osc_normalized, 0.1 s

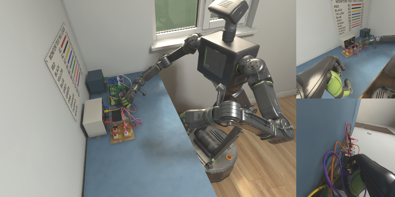R 634 -283 47, 86 -21 -46, 27 96 7, 7, tips 17 32 106, 23 61 109, 7 46 62, -10 43 56, -22 42 51. L 444 255 288, -28 -41 -87, -82 57 0, 15, tips 17 -26 106, 17 -68 108, 7 -44 74, -10 -40 66, -22 -39 60. Base. Camera 828 679 898, -30 -70 -65, -89 46 -9

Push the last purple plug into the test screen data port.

[-0.003, 0.000, 0.001, 0.000, 0.005, -0.001, 1.00, 0.004, 0.014, -0.011, 0.004, -0.011, -0.009, 0.000, 0.000, 0.000, 0.000, 0.000, 0.000, 0.000, 0.000, 0.000, 0.002, 0.000, -0.001, 0.000, 0.000, 0.000, 0.67, 0.000, 0.000, 0.000, 0.000, 0.000, 0.000, 0.000, 0.000, 0.000, 0.000, 0.000, 0.000, 0.000, 0.000, 0.000, 0.000, 0.000, 0.000]
